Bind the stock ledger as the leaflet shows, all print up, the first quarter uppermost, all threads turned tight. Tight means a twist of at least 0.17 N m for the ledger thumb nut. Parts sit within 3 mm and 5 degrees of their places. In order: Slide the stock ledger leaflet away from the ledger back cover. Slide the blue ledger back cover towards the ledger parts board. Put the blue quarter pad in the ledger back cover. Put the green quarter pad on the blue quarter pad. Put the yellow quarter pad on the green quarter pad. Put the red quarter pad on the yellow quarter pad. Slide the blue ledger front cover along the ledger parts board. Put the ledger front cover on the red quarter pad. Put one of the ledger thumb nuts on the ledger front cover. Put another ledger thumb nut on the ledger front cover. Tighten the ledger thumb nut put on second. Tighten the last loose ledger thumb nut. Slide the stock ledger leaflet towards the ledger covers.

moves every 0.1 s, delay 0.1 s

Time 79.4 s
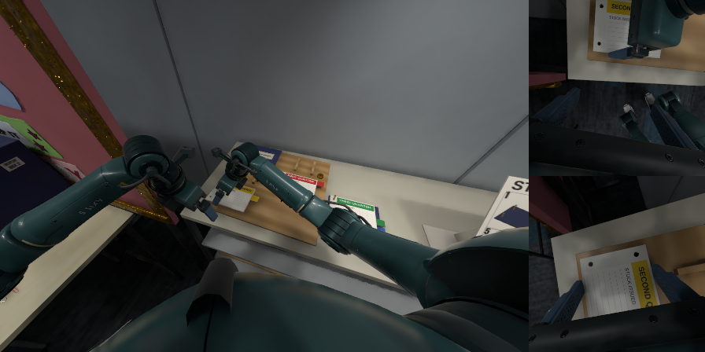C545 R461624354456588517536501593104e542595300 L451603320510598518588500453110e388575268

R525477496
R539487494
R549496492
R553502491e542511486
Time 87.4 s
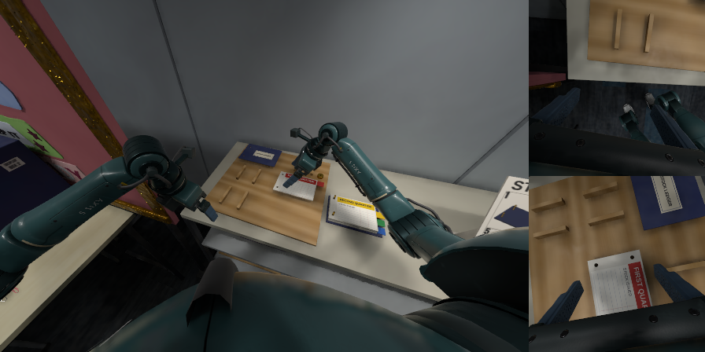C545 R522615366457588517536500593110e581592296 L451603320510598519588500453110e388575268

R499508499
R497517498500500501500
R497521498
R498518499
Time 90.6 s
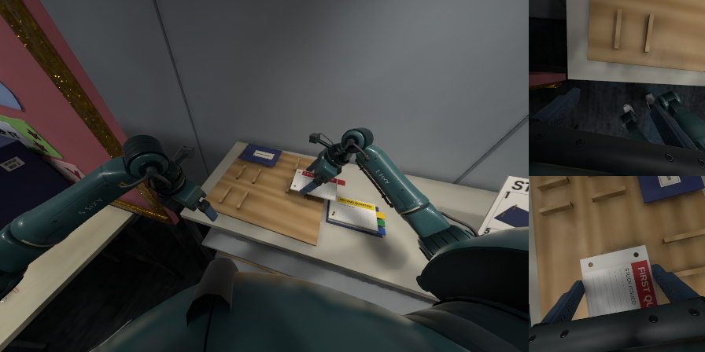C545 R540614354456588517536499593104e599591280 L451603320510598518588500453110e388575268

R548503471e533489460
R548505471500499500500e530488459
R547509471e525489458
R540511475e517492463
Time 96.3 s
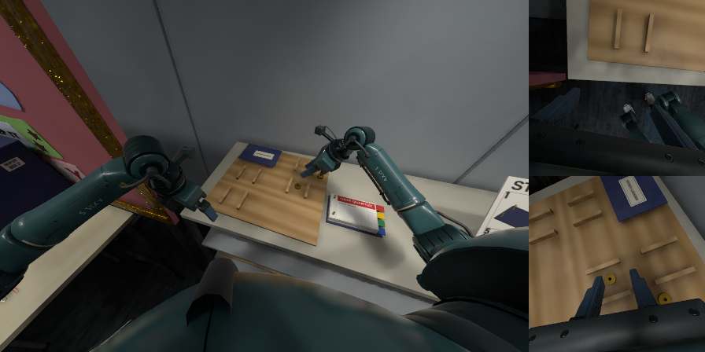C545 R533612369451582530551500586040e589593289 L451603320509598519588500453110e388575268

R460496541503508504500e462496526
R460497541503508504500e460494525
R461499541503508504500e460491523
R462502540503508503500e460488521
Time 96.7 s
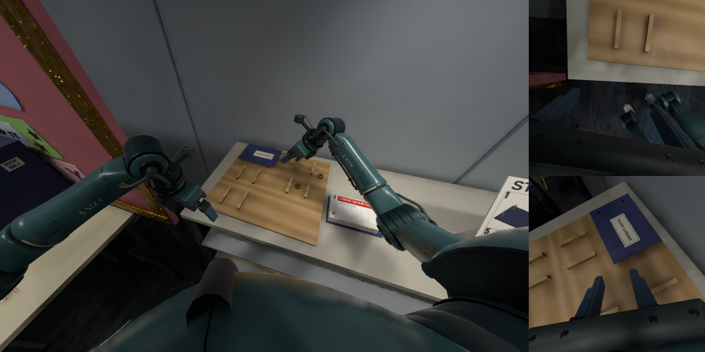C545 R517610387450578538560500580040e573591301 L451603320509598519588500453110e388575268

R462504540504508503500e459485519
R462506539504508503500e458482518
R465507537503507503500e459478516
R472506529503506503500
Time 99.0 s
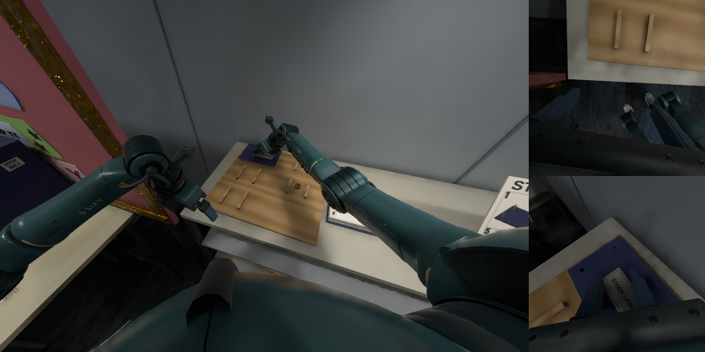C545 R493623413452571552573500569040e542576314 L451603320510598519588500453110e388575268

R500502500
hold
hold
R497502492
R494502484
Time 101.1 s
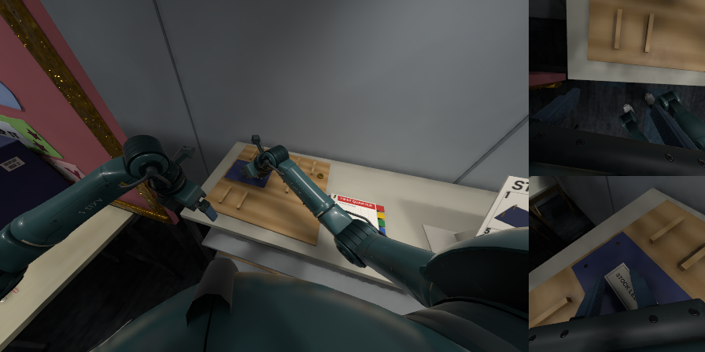C545 R480621380452571551573500568040e552601295 L451603320510598518588500453110e388575268

R501479500
R500488500e497498501
hold
hold
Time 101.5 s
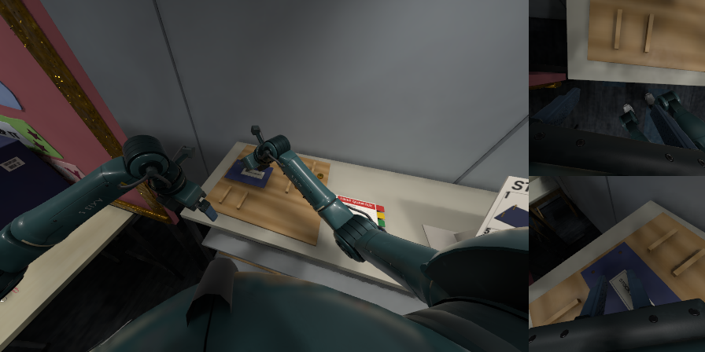C545 R481614380452571551573500569027e552599297 L451602320510598519588500453110e388575268

hold
hold
hold
hold
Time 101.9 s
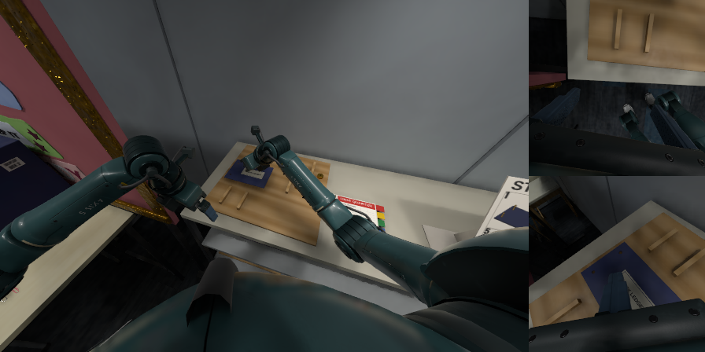C545 R481614380452571551573500568000e551599297 L451603320510598519588500453110e388575268

hold
hold
R500499500
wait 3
B499498497
B496492488
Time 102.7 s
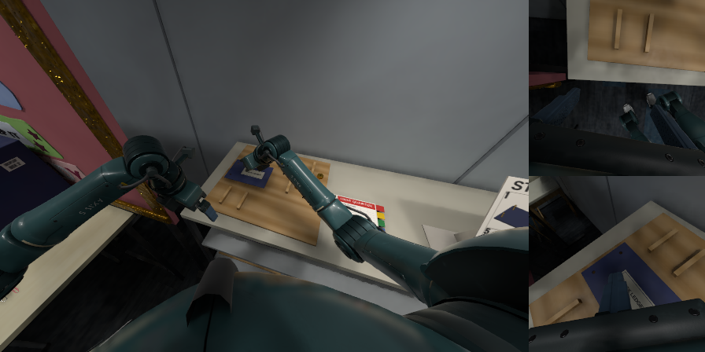C545 R480614380452571551573500569000e551599297 L451603320510598519588500453110e388575268

B492483475
B488475464
B485471458
B485470457
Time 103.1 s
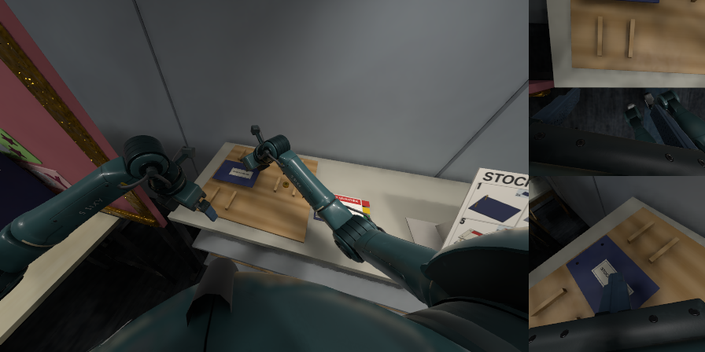C545 R487615383452571552573500568000e557600298 L456603322510598518588500452110e394575271

B487473461
B489479468
B493487479
hold
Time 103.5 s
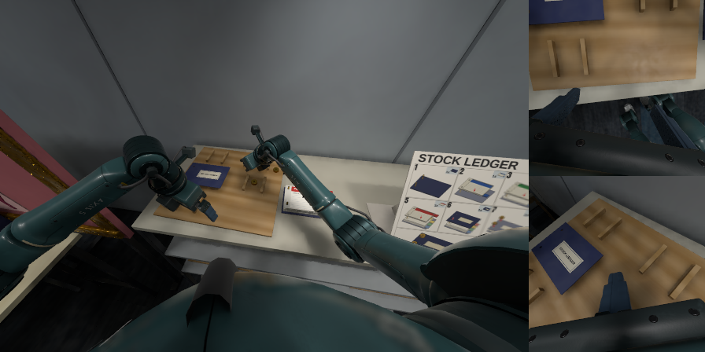C544 R484611381452571552574500567000e553596296 L453600321510598518587500451110e390572270

hold
hold
hold
hold
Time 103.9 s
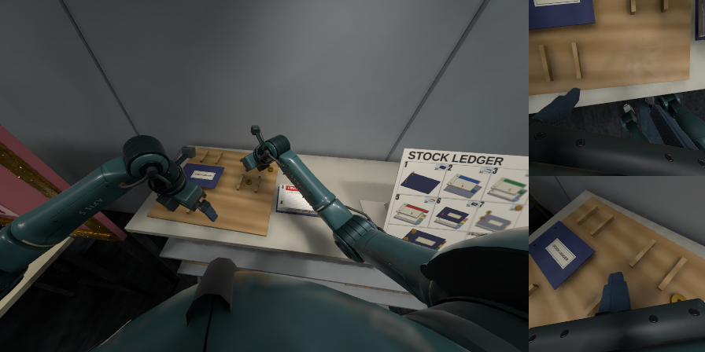C543 R483611383451571551572500570000e555596300 L454599322509598519589500454110e392571270

hold
L494502508500504502460
L488505516501509504460
L482507524502514505460
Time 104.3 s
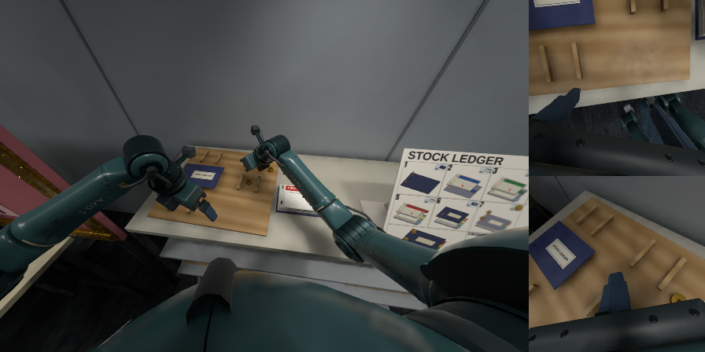C543 R483611383451571551572500569000e554596300 L453599323509598518588501452105e392571270

L478508529502517506460
L476508532502518507460
L476508533503518507460
L476509533504519507460
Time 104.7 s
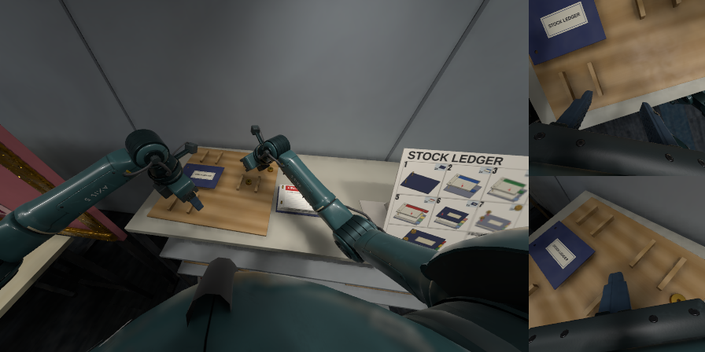C543 R483611383451571551572500569000e554595300 L444603334505598519574509434069e392568272

L476508533504519506460
L477508532504518506460
L477508533505518506460
L478509532505519506467
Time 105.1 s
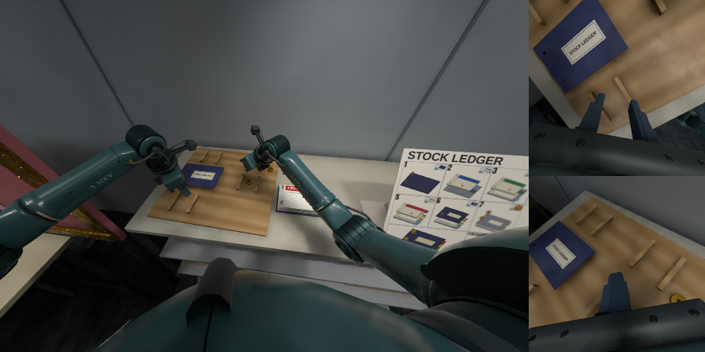C543 R483611383451571551572500569000e554595300 L434606348502597523553519417033e392565274

L478508532505519506500
L477508533506518505500
L477508533506518505500
L478508533506519504500
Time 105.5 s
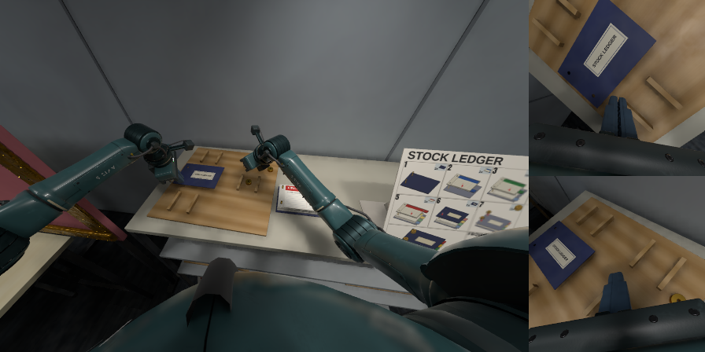C543 R483611383451571551572500569000e554595300 L425609362501596530528528408000e394563277

L479508533506519504500
L480508532506518503500
L481507530506516503500
L484505524506513502500
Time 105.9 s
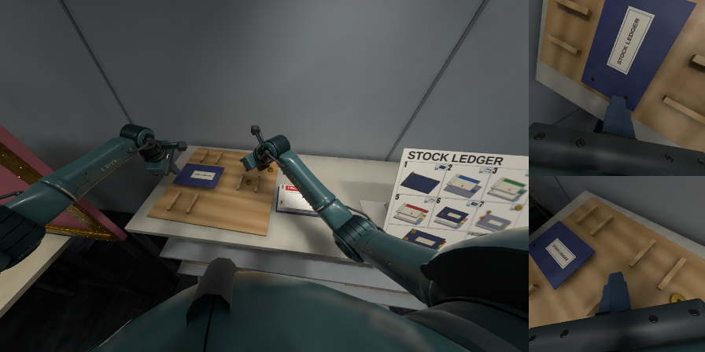C543 R483611383451571551572500569000e554596300 L415613375505593537501537407000e399561282

L489504517504510502500
L495503509502506501500
hold
L500500500
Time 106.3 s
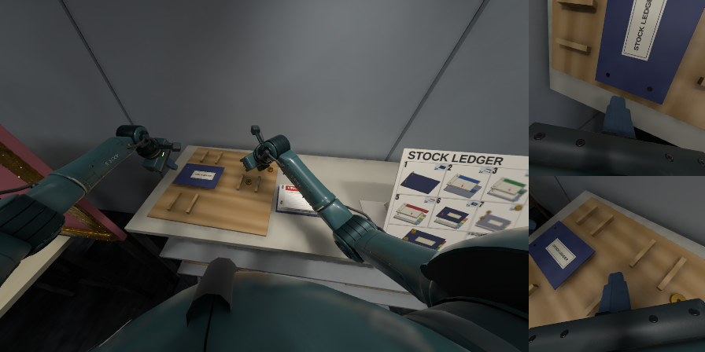C543 R483611383451571551572500569000e554595300 L410615383508591541486542410000e404560286

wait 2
L500500500
Re505497503
Re514492509
Re520487513
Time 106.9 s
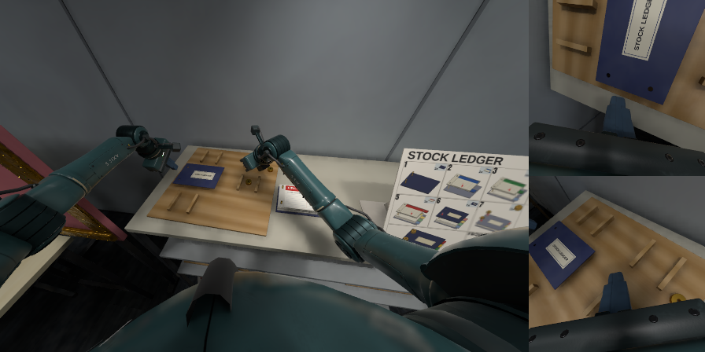C543 R483611383451571551572500569000e555595301 L410615383508591541486542410000e404560286

Re521485514
Re521482515
Re519482514
Re513486510
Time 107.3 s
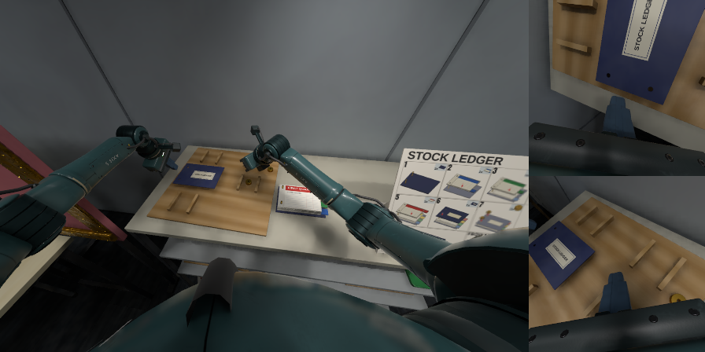C543 R483611383451571551572500569000e563589307 L410615383508591541486542410000e404560286

hold
hold
hold
R492500496499495492500
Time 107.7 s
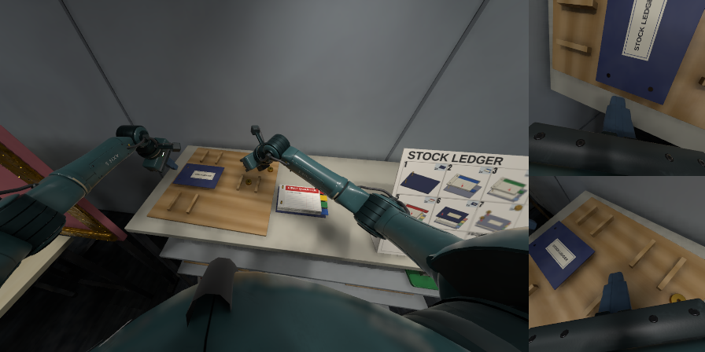C543 R483611383451571551572500569000e567586309 L410615383508591541486542410000e404560286

R482500492499490484500
R472499488500485476500
R469501486501482471500
R467502487503481469500
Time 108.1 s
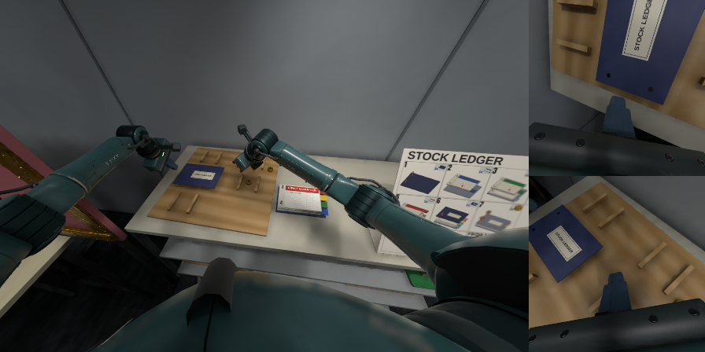C543 R476611380460580545562487578000e559580314 L410615383508591541486542410000e404560286

R469505489505482471500
R475507491506485477500
R483507494505489484500
R492505497503495491500
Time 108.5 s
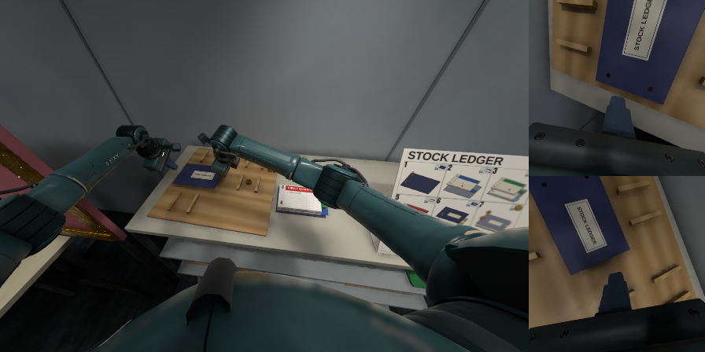C543 R464613376484589543530463588000e539570318 L410615383508591541486542410000e404560286

hold
R500500500500500500500
hold
R500502500 L500501500
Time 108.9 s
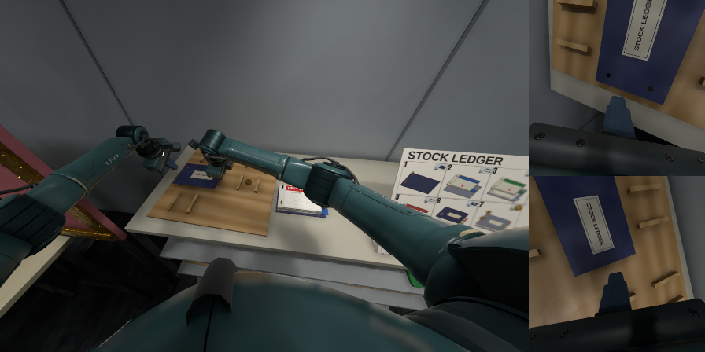C543 R462614375489589545523459588000e534568317 L410615383508591541486542410000e404560286

R498509500 L499507498500499500500
R496517500 L498513497
R496519500e496500499 L498515497
R497517501 L500514498
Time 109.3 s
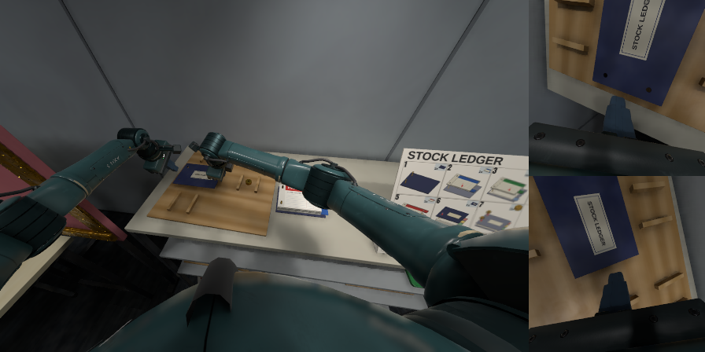C543 R461617375488589544523459588000e533569316 L410617382508591541487542410000e404562285

R499513501 L502511499
R499511499 L501508500
R499506500
hold
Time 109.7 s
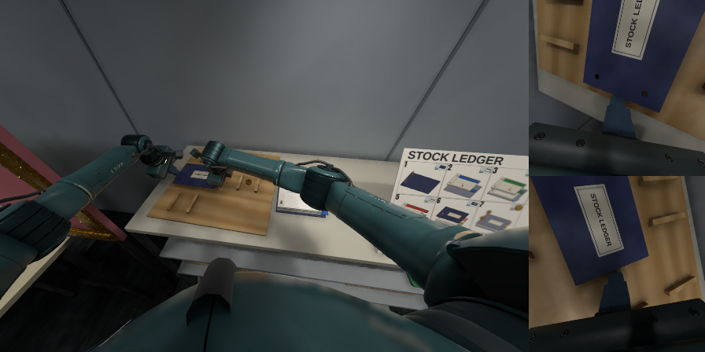C543 R460623375488589544523459588000e532569316 L410622382508591541487542410000e405564285

R500500500
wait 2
R499500500 L501501499
R497500500 L503501499
R496500501 L504501499
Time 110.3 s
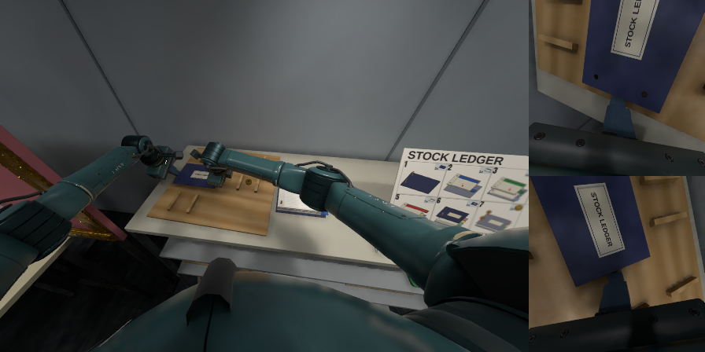C543 R460624375488589544523459588000e532570316 L410622382508591541487542410000e405564285

R495500501 L504500500
R495499500 L505500499
R494497500 L507498499
R494489499 L508490499
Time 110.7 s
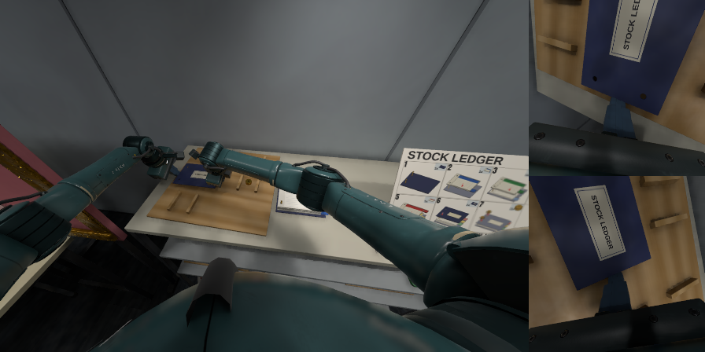C543 R459624375489589544523459588000e530569315 L410622382507591541487542410000e404564285

R497480497 L510481498
R505474489 L519475492
R516475481501498502500 L529476483501500499500
R524479475 L537479476
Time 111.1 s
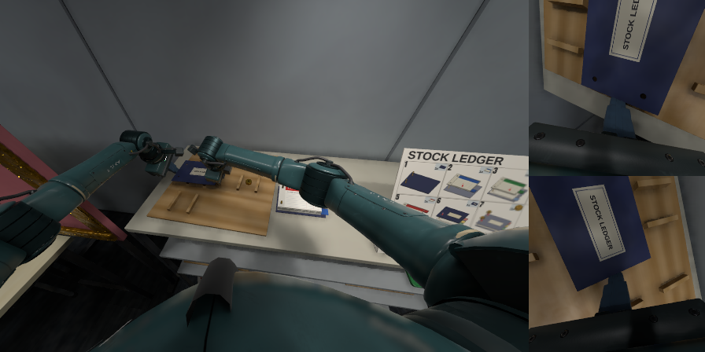C543 R461618374490589544523459588000e533568317 L412616380506591541487542410000e401562283

R529486471 L542485471e487506486
R530493469 L544492470
R532497469 L545497469
R533499470 L546499470
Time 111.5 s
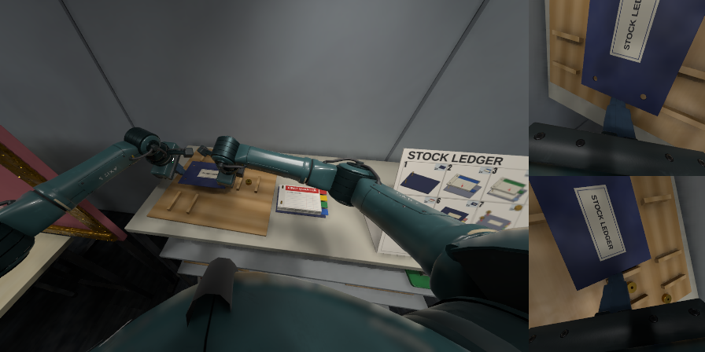C543 R474612363489589545522458588000e551571319 L426610369505591542488542410000e395564277

R536499473 L548499472500501497500
R537499477 L550499476
R539499481 L552500479
R541500484 L554500482
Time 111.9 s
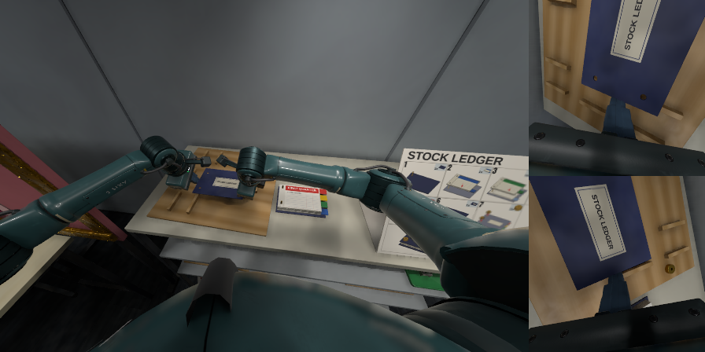C543 R490612352489589545522458588000e569573317 L442610358505590542489543410000e395566275

R542500487500498502500e546500483 L555499485
R542499488 L555499486
R542499488 L555499486
R542499488 L555498486500501498500
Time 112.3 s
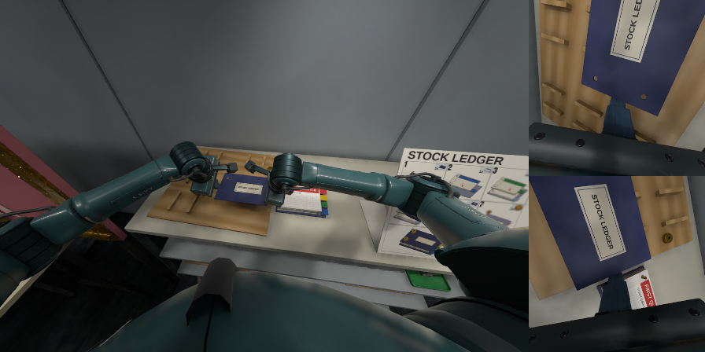C543 R510612347489589545522458588000e589572311 L461610352505591542489542410000e402569281

R542499488500499502500 L555498486
R541499489 L554498487
R542499490 L555499488
R542499495 L556499492500501498500
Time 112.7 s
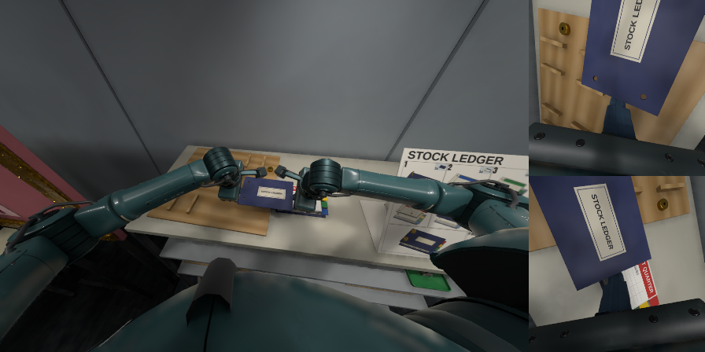C543 R529612342489589545521458588000e607566300 L480610348504591542489542410000e414570287

R542500501500498502500 L555499499
R541500510 L554499506
R539501515 L553501511
R534506516 L548505513
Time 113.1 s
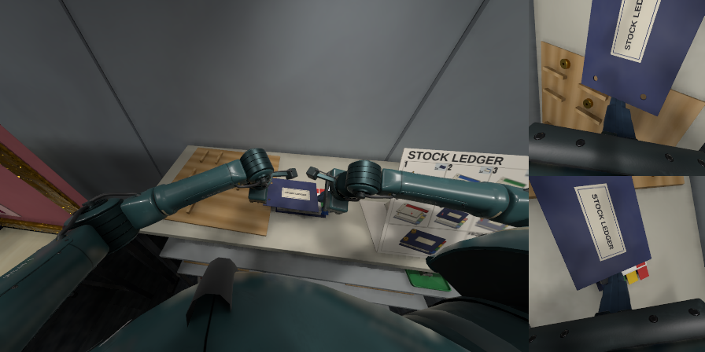C543 R549612342489589545521458588000e622555287 L500610348504591542490542410000e431570293

R529511515 L543510512
R522513512 L536512509
R516512509 L529511506501501498500e529503497
R506507505 L520506503
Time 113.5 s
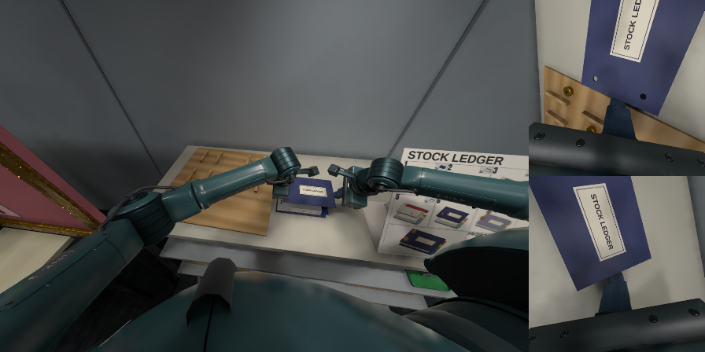C543 R563616349489589544521458589000e627549280 L515614354504591541490542410000e447568295

hold
hold
hold
R483500497500500501500 L497502496500503497500
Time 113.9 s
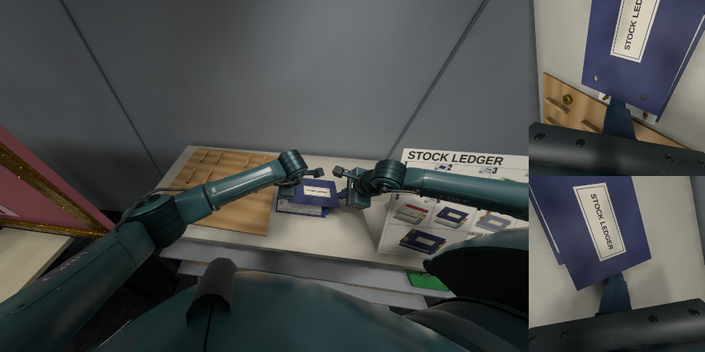C543 R566618350489589545521458588000e627548279 L518616356504591542490542410000e452569294

R473501495500501500500 L487505495500504496500
R470501494 L484506495499503496500
R475501496501500500500 L490504496499503496500
R482502497 L496502497
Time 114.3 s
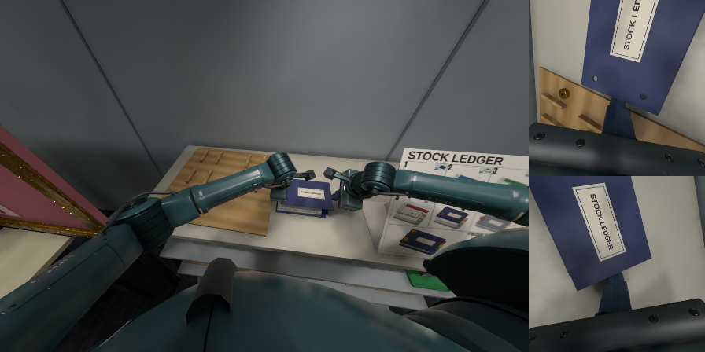C543 R560619348491589544522458588000e625552283 L512618355507590542489543410000e444571293

R486502498 L500502497
R490503499 L504503497
R492504499 L507503497
R493505500 L507504498
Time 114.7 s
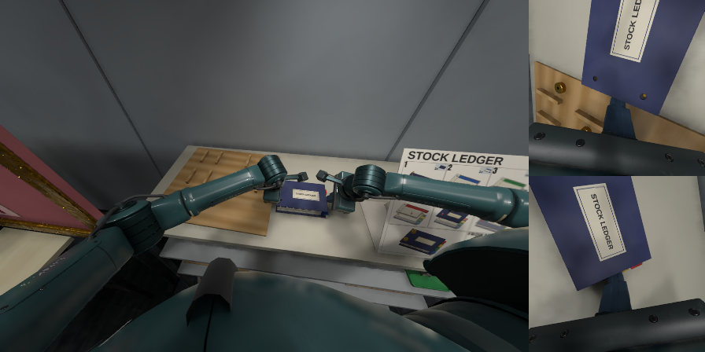C543 R557620347493589545522457588000e623555285 L508620354508590542489543410000e440573293

R493506500 L507507498
R493507500 L507507498
R493508500 L507508498
hold
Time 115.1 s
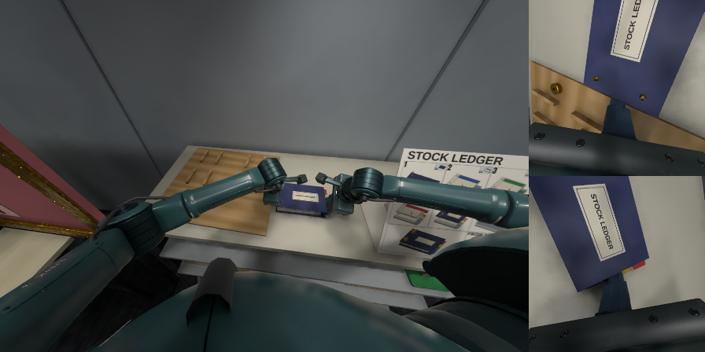C543 R557623348493589545522457588000e623556285 L508622354508591542489542410000e440574292

hold
R499499499 L502499498
R504493498 L497496499
R507480498 L493485501
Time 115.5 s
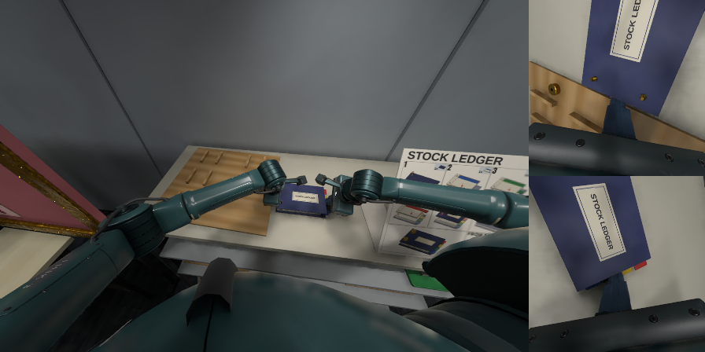C543 R557623348492589545522457588000e623556285 L508623354509590542488543410000e440574292

R507467498500500501500 L492476502
R502458499499501502500 L494474502
R496453500499501503500 L495480501
R491449501499500504500 L497488500
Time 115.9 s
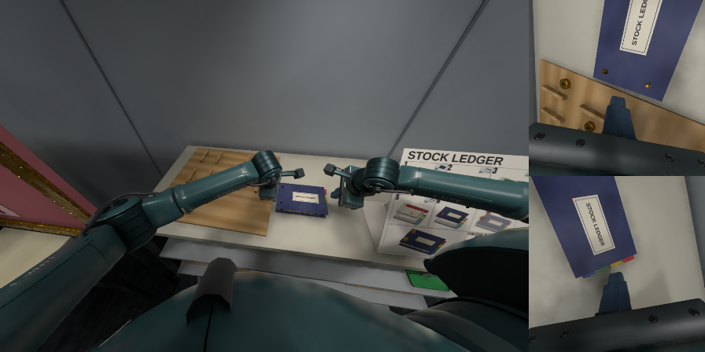C543 R559611347490589545522458588000e626550282 L506615354510590542488543410000e436571293

R488447501498500505500 L499496500
R486446501498501505500e498491509
R486446501498501505500
R486445501498501504500
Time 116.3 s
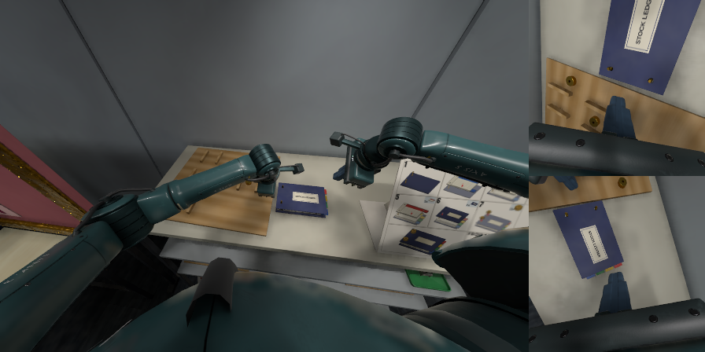C543 R554589347484589543526462589000e626545283 L505612354510590542488543410000e435569294

R486446501498501505500
R486446501499501505500
R486446501499501505500
R485446502499501505500
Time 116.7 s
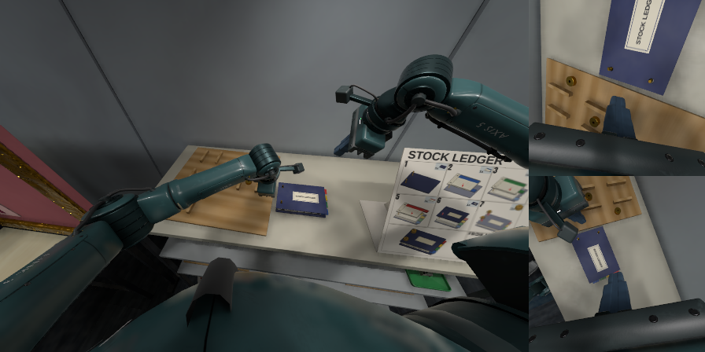C543 R549566347479589541530466589000e622543291 L505612354510590542488543410000e436569294

R482447502498501506500
R474452502498502509500
R464458502498503513500
R456470503498504516500
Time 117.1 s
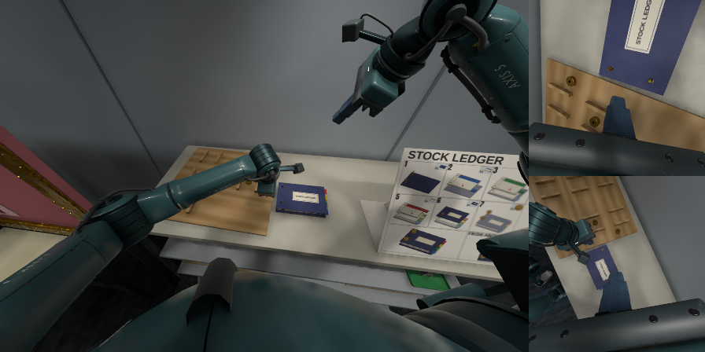C543 R540544348471587540535471589000e612540303 L505612354510590542488543410000e435569294

R450480504498504518500
R449490504498504519500
R449495504498504520500
R450501504499504520500
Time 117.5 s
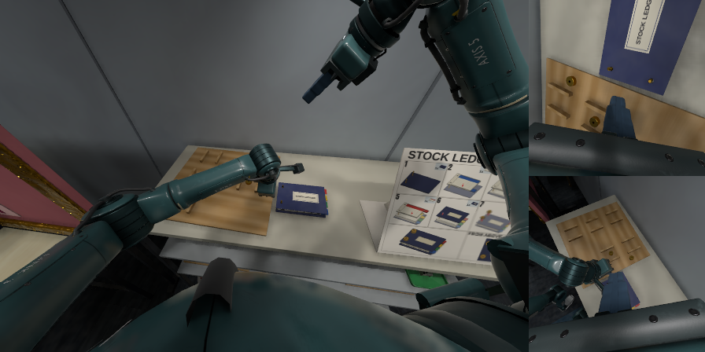C543 R521534349452579539545484588000e602539312 L505612354510590542488543410000e436569294

R453506504500503518500
R463507503501503514500
R473505502501502511500
R486503501
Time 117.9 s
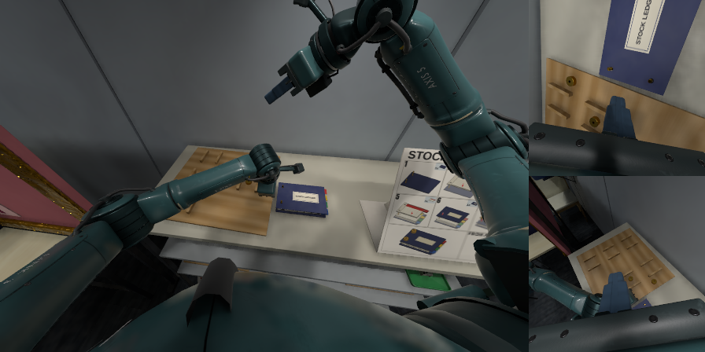C543 R502536350436565541552498585000e595545317 L505612354510590542488543410000e436569294

hold
hold
hold
L492499507495495495534
